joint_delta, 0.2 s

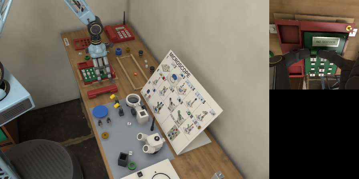R joints -31 46 -31 116 41 31 83, 629 46 35, -2 -5 -100, -38 -92 5, 19, tips 0 -22 158, 30 121 160, 0 20 160, -30 121 160. Torso joints 493. Base. Camera 21 -802 933, 51 46 -72, 70 -71 5

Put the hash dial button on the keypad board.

R494489494502488507495501t500499500i500503497m500500500r500503497 B500500500
